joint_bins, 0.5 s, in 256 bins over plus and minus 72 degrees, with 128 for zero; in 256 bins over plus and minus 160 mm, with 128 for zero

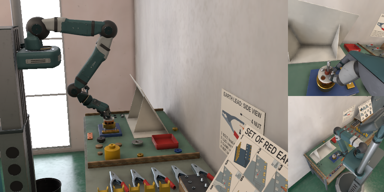R joints 1 86 131 -84 44, 376 27 95, 30 41 -86, 82 -58 0, 2, tips 16 35 124, 16 60 126, 7 44 65. Torso joints 903. Base. Camera 237 -1801 685, 18 95 -25, 98 -19 -1

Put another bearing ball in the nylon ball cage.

128 128 128 128 128 26 127 124 128 127 132 128 128 128 128 128 128 128 128
